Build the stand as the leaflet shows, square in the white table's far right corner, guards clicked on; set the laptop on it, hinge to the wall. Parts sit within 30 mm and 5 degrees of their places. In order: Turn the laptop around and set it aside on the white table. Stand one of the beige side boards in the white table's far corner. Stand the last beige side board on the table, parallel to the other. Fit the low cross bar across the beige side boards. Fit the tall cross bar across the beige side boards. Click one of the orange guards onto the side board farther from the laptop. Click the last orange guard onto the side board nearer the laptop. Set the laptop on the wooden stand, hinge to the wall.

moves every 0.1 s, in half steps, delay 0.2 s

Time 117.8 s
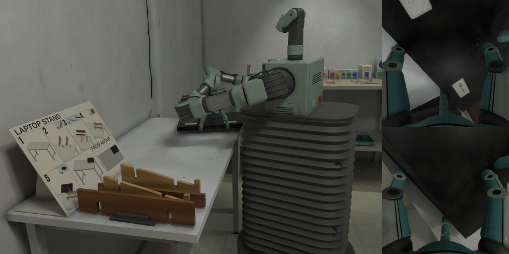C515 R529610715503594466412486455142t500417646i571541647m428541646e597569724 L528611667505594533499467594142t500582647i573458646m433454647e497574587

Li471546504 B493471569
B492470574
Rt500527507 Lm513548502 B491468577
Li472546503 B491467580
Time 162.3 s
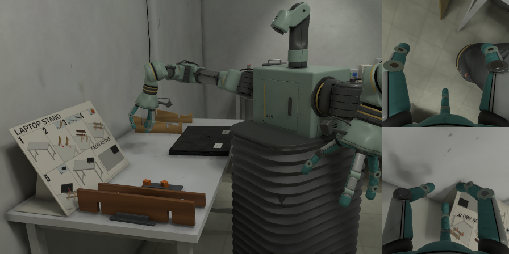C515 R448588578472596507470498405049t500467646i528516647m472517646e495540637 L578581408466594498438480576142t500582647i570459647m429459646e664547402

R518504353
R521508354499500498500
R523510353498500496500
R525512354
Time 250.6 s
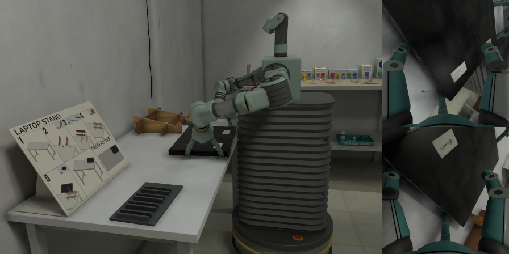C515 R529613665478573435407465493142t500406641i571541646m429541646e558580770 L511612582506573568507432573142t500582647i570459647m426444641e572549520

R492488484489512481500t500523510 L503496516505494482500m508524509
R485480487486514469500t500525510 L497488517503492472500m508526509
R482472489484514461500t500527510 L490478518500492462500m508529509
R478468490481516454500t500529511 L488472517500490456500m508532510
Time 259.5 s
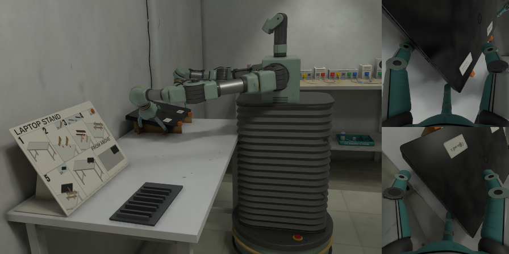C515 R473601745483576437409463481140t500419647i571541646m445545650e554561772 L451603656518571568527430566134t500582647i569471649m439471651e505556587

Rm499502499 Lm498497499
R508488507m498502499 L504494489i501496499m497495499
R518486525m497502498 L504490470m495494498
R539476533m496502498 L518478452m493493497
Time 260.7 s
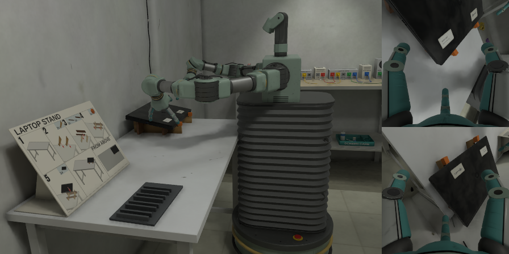C515 R496585748481575437410461480142t500418647i571541646m429541647e574558790 L470588642516571569527430566142t500582647i571459647m429459646e516549561

R570454490 L564454473
R551466492 L548466480
R531480495
R514490498
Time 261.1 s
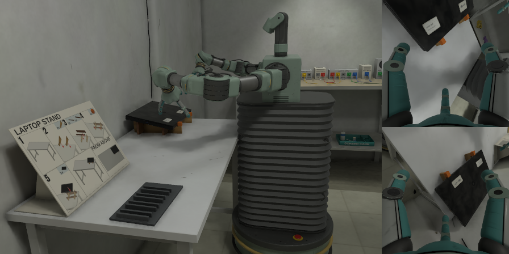C515 R509577746482575437410462480142t500418647i571541646m429541647e585555797 L482580637517571569527430566142t500582647i571459647m429459646e524546550

hold
hold
hold
hold
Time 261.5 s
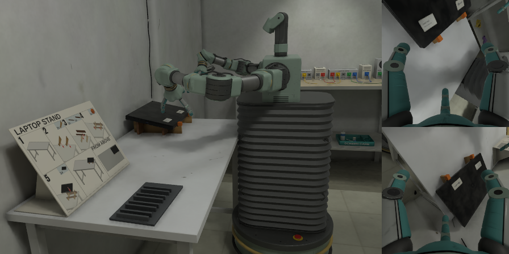C515 R512576746482575437410462480142t500418647i571541646m429541647e588554798 L484578636517571569527429566142t500582647i571459647m429459646e526546548

hold
hold
hold
hold
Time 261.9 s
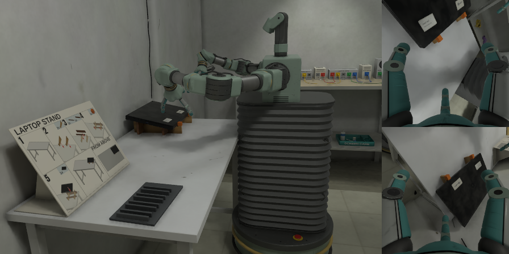C515 R512576746482575437410462480142t500418647i571541646m429541647e588554798 L484578636517570569527429566142t500582647i571459647m429459646e526546548

hold
hold
hold
hold
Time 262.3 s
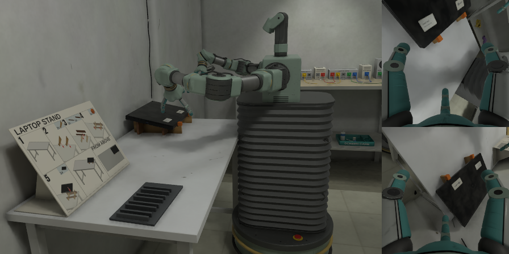C515 R512576746482575437410462480142t500418647i571541646m429541647e588554798 L484578636517570569527429566142t500582647i571459647m429459646e526546548

done
